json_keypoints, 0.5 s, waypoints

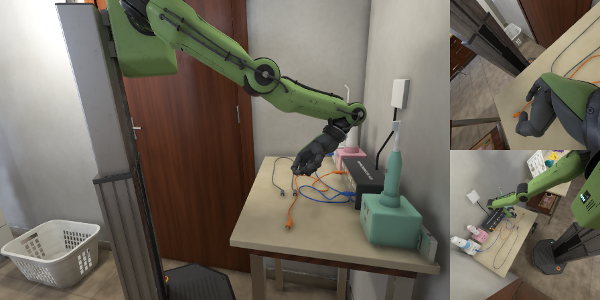R 417 -315 120, -64 -59 -49, -30 78 -54, 14, tips 17 26 106, 17 68 108, 6 43 74, -10 40 66. Base. Camera 76 -828 373, 22 94 -27, 96 -25 -9
{"arm": {"points": [494.2, -244.2, 178.8, 422.4, -328.2, 129.1, 411.9, -301.2, 110.5], "thumb": [17.2, 26.1, 106.2], "index": [17.1, 67.8, 107.6], "middle": [6.5, 43.4, 73.9], "ring": [-10.0, 39.9, 65.8]}, "base": [0.0, 0.0, 0.000]}

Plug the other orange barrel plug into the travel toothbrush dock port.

{"arm": {"points": [458.8, -257.5, 180.2, 411.4, -335.8, 100.6, 389.5, -309.4, 95.3], "thumb": [17.2, 26.0, 106.2], "index": [17.0, 68.2, 108.1], "middle": [6.5, 43.7, 73.8], "ring": [-10.1, 40.2, 65.6]}}
